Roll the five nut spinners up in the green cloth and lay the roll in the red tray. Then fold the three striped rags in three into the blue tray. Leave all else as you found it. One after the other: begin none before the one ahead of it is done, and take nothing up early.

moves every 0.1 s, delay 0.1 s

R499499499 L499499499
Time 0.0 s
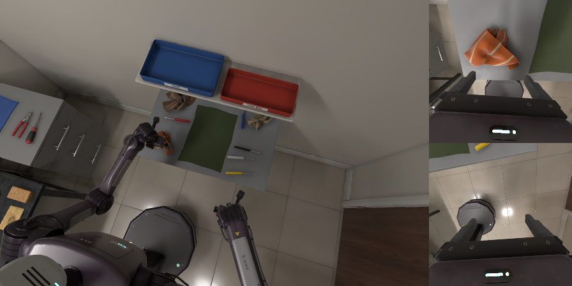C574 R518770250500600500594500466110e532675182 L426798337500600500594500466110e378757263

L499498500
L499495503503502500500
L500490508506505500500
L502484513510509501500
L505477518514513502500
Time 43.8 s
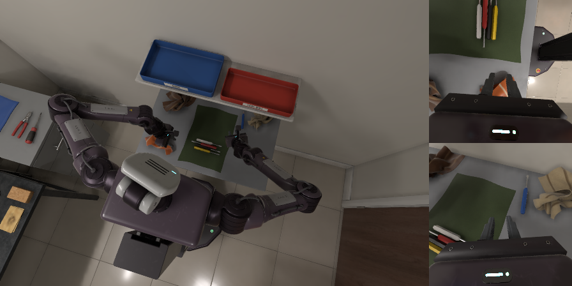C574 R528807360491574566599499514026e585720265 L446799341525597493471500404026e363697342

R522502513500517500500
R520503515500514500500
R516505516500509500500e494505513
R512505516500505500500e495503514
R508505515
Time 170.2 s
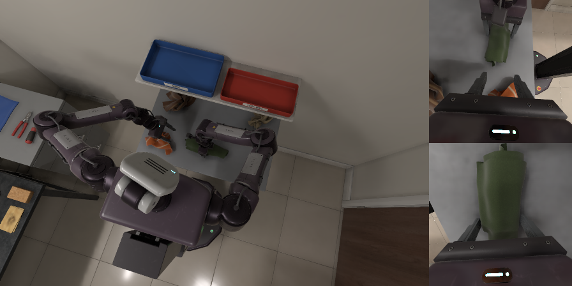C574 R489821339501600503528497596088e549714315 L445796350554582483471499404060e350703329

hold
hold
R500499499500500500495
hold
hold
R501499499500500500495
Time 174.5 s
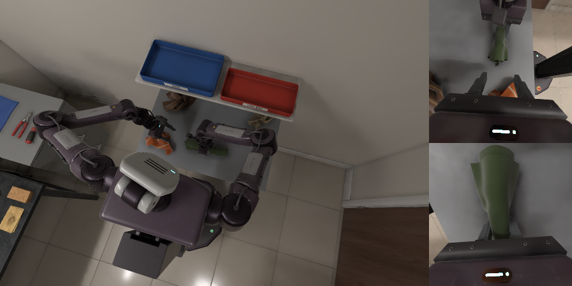C574 R490821339501600503529497596031e549713315 L445796350554582483471499404060e350703329

hold
R500496498
R500491498
R500488499500500500504
R500486498
R501485498
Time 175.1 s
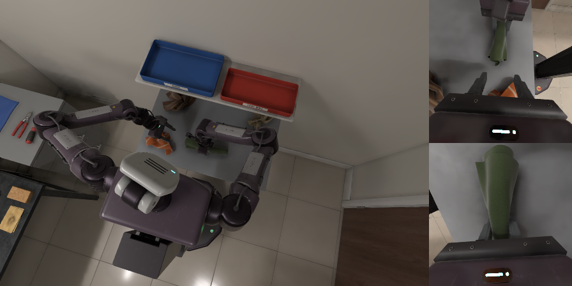C574 R489818338501600503529497596030e550712315 L445796350554582483471499404060e350703329

R502483499
R504481498
R505478497
R507476498501500500500
R509476497e509483498
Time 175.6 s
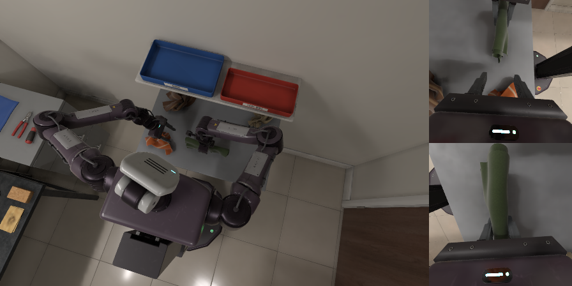C574 R491807338501600503529497596027e553707315 L445796350554582483471499404060e350703329

R510475497
R510475497
R510475497
R510477497501500499500
R508481498e506485497
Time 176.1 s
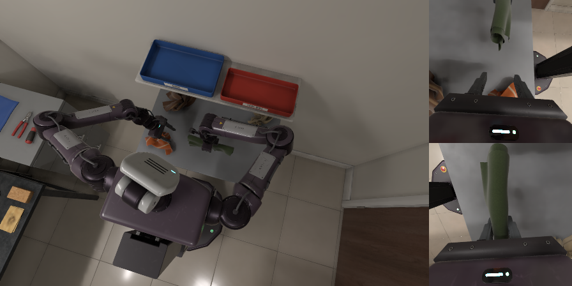C574 R496794337501600504529496596027e560699312 L445796350554582483471499404060e350703329

R505487498e502487499
R503493498e502493499
Re501497500
hold
hold
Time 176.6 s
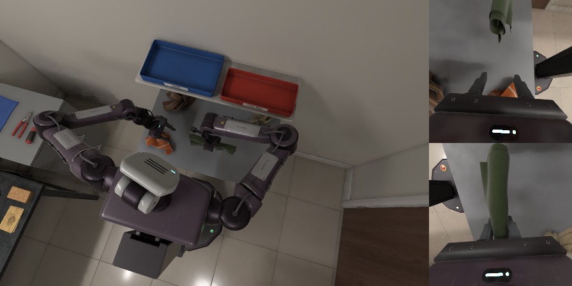C574 R498790336502600505528495596027e561693311 L445797350554582483471499404060e350703329

hold
R500499499
hold
hold
hold
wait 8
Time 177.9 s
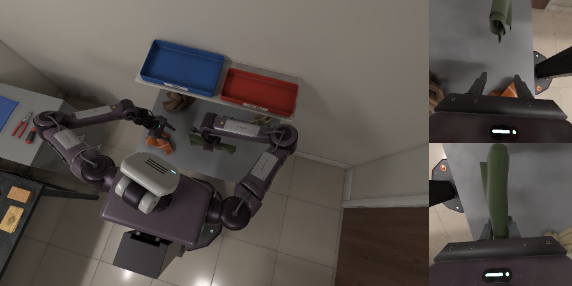C574 R498790336502600505528495596027e561693311 L445796350554582483471499404060e350703329

hold
hold
hold
hold
R501499499500500500507
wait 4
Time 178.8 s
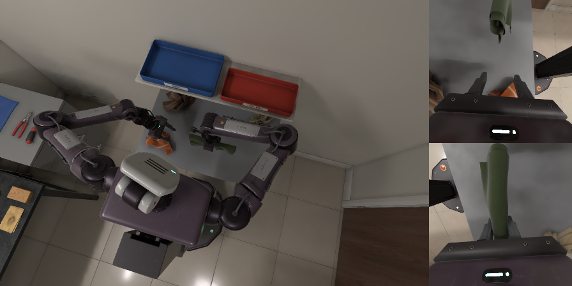C574 R498790337502600504528495596027e561693311 L445796350554582483471499404060e350703329

R502495498
R504490498e502490498
R507485497e505481496
R509481496e506480494
R511475496501500500500e510478490
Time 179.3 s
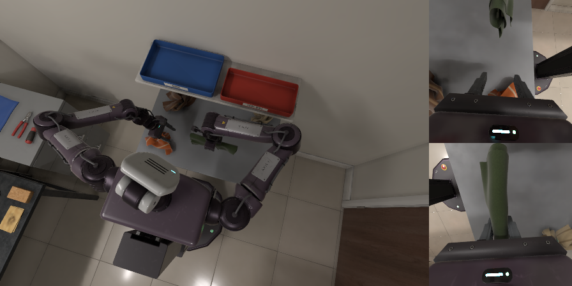C574 R500785336502600505528495596027e562689310 L445796350554582483471499404060e350703328

R514472496e509473488
R515469496501500500507e510470485
R515468496e508468483
R515467495e509472481
R514467496e508474480
